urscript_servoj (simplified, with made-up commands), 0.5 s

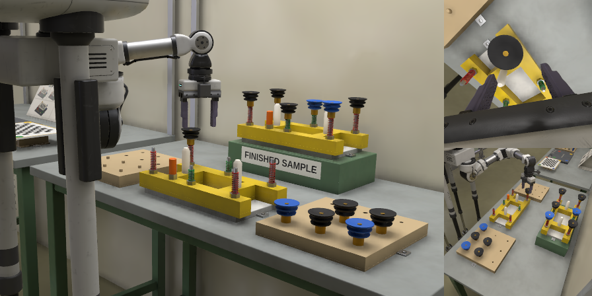R joints -73 105 77 106 72 98 77, 680 135 151, 0 0 -100, 92 -40 0, 74. Torso joints 617. Base. Camera -397 -976 407, 71 67 -21, 69 -72 2
servoj([-1.2692, 1.8308, 1.3394, 1.8564, 1.2538, 1.7111, 1.3370])
rq_move(84)
set_torso([0.617])
set_base([0.000, 0.000, 0.0000])

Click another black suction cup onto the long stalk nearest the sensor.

servoj([-1.0587, 1.8679, 1.3627, 1.9685, 1.2161, 1.6388, 1.0243])
set_base([0.000, 0.000, 0.0002])
